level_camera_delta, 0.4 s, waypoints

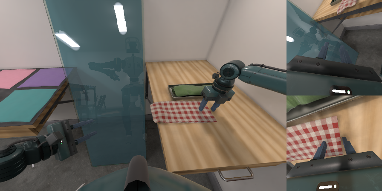R 312 411 364, -6 100 -1, 100 6 4, 52. L -201 380 238, 56 42 71, 30 69 -65, 37. Base. Head -2 42. Camera 1251, 0 67 74, 100 0 0

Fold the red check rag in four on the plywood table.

R498510499500501500500 L500500500 B500500500
